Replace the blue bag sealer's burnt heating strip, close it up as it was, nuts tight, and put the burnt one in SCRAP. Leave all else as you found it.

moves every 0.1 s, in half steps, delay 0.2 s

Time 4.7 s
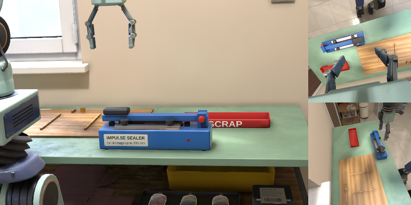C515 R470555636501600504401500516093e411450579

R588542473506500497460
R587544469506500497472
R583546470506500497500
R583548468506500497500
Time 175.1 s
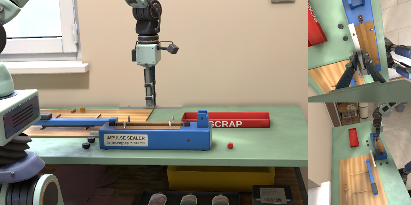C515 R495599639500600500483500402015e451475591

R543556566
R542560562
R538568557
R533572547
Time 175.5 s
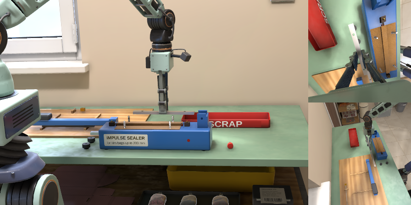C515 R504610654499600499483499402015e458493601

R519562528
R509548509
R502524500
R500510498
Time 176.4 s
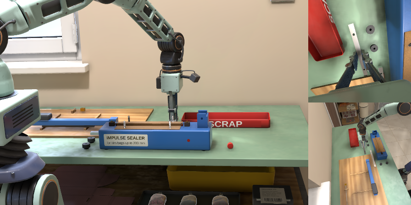C515 R510626662500600500483500401015e461509607

hold
hold
hold
R500490500
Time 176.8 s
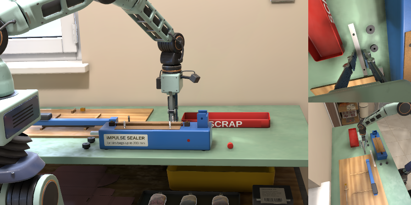C515 R510627662500600500483500401026e462509607

R500470500
R493450487
R480438464
R470436445
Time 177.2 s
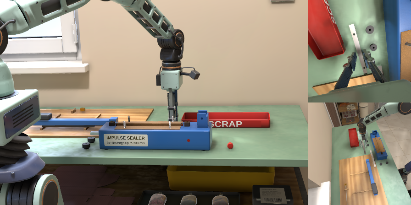C515 R509621661500600500483500401026e461504605

R463442433
R459450428
R457456426
R456462424
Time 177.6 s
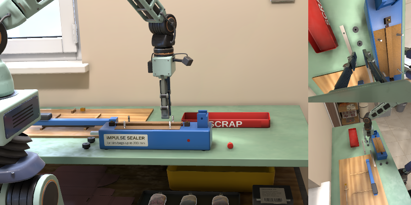C515 R502608648501600501483501402026e456484595

R456468420
R461486429
R471510449
R485520473
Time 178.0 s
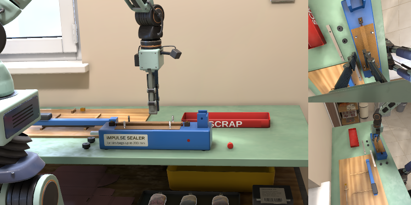C515 R493602631501600501483501402026e449471585

R495514488
hold
hold
hold
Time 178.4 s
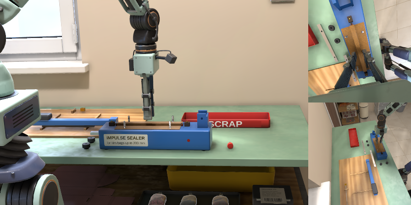C515 R491605628500600500483500402026e449470584

hold
R500504500
R500510500
R500520500
R500526502
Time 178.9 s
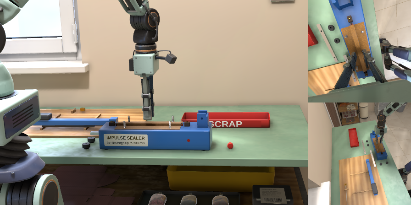C515 R491605628500600500483500402026e450471584

R500520502
R502510500500502500483
R500502500500500500500
R500500500
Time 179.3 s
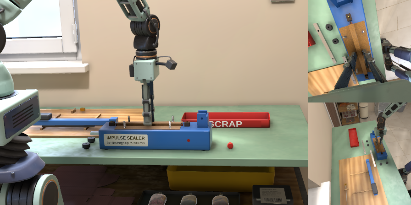C515 R491609628500600500483500402026e452473586

hold
hold
hold
R500480500
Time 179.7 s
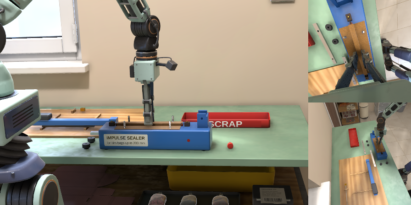C515 R491610628500600500483500401015e452473586

R500458500
R500446500
R498452500
R500466500
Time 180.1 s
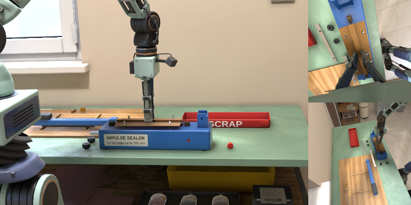C515 R491604628500600500483500402015e449470583

R499480506
R489482535
R481478568
R475490589
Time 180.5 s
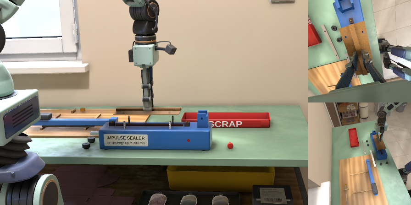C515 R490597629500600500482500402015e446467583

R473508595
R475520595e496534563
R473524595
R473528591
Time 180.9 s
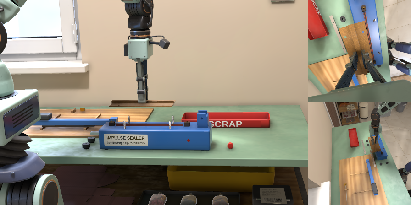C515 R485596648500600499483499402015e445473595

R475530591
R475532591
R475536591
R476542589
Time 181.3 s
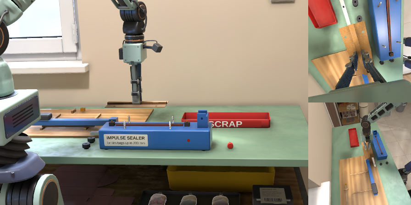C515 R479602668500600499483499402015e444483608

R476546587
R477556577
R482564562
R492558537
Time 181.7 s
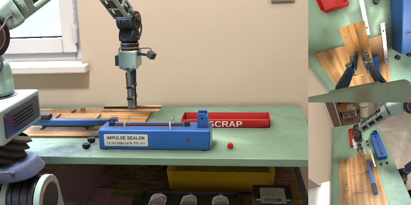C515 R474612687500600499483499402015e442499621

R499544512
R502524500
R502510498
hold
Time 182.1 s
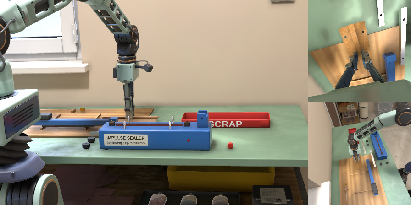C515 R472623694500600500483500401015e442508625

hold
R500504498500500500510
hold
hold
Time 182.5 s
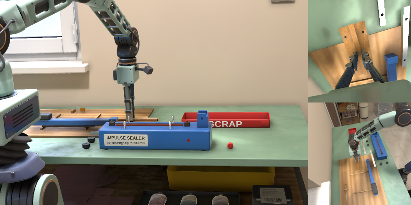C515 R472624694500600500483500401016e442508625

hold
R502488500
R500470500
R497452486
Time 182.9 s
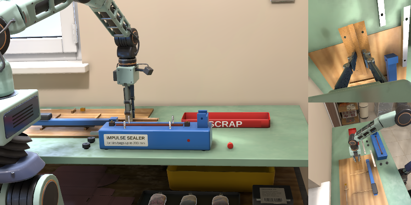C515 R472623693500600500483500401025e442508625

R492440461
R490438437
R486448421
R484462413
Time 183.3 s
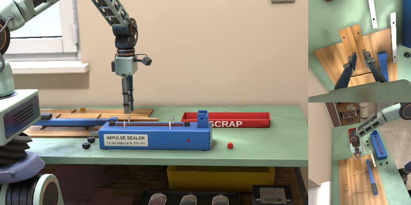C515 R471612686500600501483501402025e441494618

R483468409
R483472411
R483476409
R483480407
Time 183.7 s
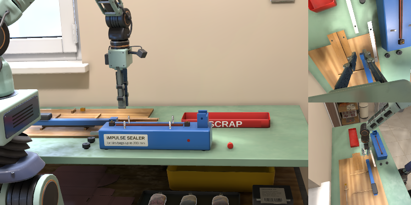C515 R468604667500600501483501402025e439477606

R483484405
R485490405
R485498407
R486508419
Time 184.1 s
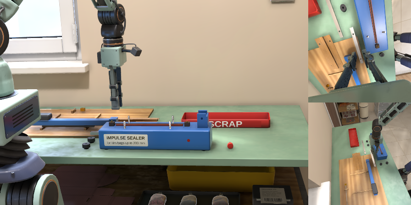C515 R464601646500600501483501402025e436466594

R488522443498500500500
R495524468
R499512488
hold
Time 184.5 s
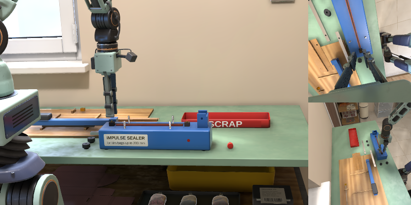C515 R461604633500600501483501402025e436463589

hold
hold
hold
R500504500
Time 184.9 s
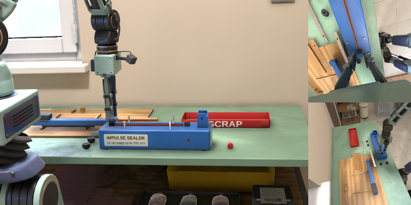C515 R461604633500600500483500402025e436463589

R500510502
R500522502
R500532500
R500524500
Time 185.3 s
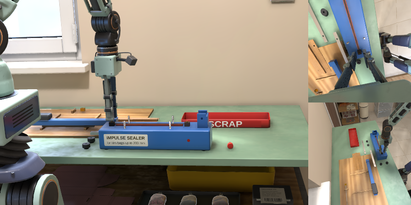C515 R462607633500600500483500402025e437464590

R500510500500500500482
hold
hold
hold
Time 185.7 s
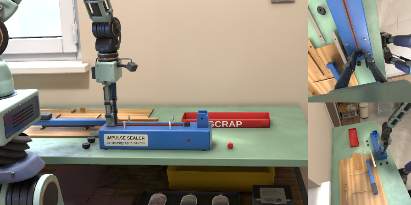C515 R461610633500600500483500402019e438466592

hold
hold
hold
R500482500
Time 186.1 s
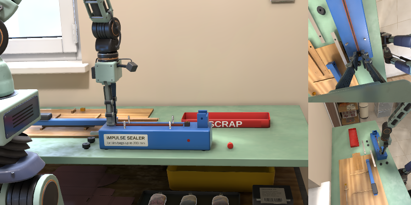C515 R461610633500600500483500402013e438466592

R500464500
R500456500
R500460500
R500472500
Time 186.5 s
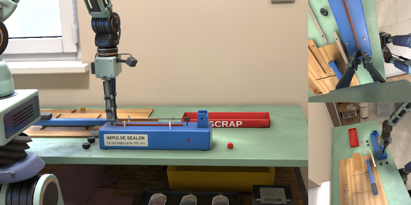C515 R461604633500600500483500402013e436463589

R505480506
R531474525502500500500
R561466548506500499500
R580474561508500499500
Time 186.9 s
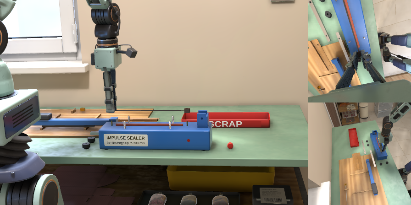C515 R464598635500600501483501402013e434461586

R587490566508500499500
R587500568508500497500
R587504568508500497500
R587508568510500497500
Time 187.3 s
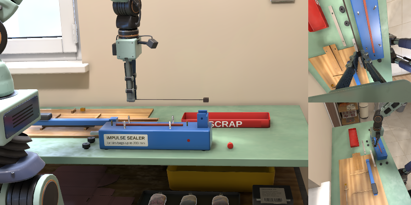C515 R482595649500600505483505402013e444469590

R587514566510500497500
R587518566510500497500
R587520566508500495500
R587526566508500495500
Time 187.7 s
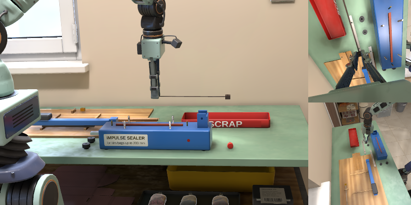C515 R501597663501599511483511402013e454483596

R585532564510500497500
R580540562510500497500
R576546557510500497500
R556552543
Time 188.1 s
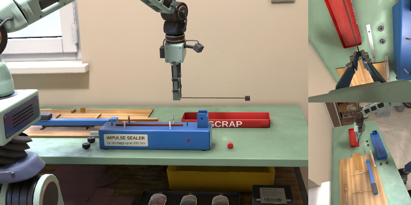C515 R519604677502599516483516403013e462505604

R535552527506502495500
R515534515
hold
R502500502
